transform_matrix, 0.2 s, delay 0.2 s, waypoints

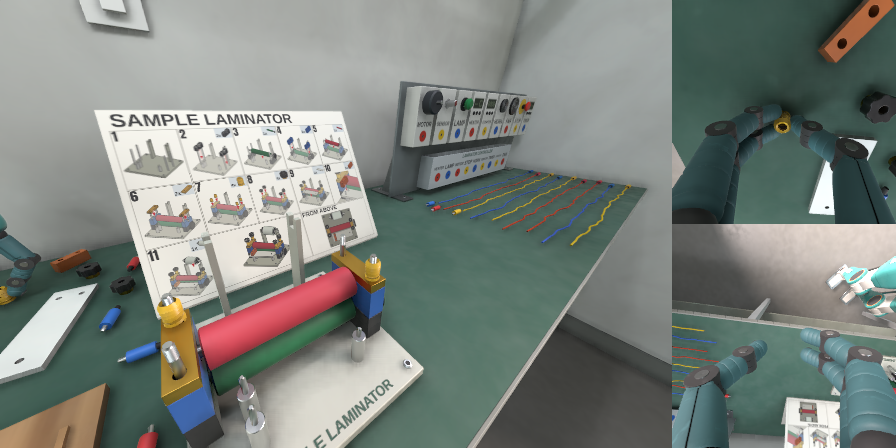R 388 -382 275, 0 0 -100, -71 70 0, 34, tips 0 -26 145, 12 25 147, -12 25 147. L 471 515 23, 0 1 -100, 48 -88 -1, 8, tips 0 14 146, 12 -11 147, -12 -11 147. Base. Head 0 26. Camera 200 0 267, 90 0 -44, 0 -100 0
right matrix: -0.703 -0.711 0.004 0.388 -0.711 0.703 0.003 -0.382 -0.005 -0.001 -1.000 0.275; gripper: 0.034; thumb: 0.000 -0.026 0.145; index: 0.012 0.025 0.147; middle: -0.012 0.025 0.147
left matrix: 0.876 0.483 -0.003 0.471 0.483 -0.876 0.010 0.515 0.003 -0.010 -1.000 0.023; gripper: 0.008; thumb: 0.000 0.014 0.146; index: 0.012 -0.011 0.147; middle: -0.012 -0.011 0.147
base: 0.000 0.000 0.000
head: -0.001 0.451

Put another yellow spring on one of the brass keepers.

right matrix: -0.699 -0.715 0.005 0.388 -0.715 0.699 0.000 -0.382 -0.004 -0.004 -1.000 0.275; thumb: 0.000 -0.025 0.145; index: 0.012 0.024 0.146
left matrix: 0.875 0.484 -0.009 0.467 0.484 -0.875 0.012 0.495 -0.002 -0.014 -1.000 0.066; gripper: 0.000; thumb: 0.000 0.000 0.140; index: 0.012 -0.002 0.143; middle: -0.012 -0.001 0.143
base: -0.001 0.000 0.000
head: -0.002 0.451
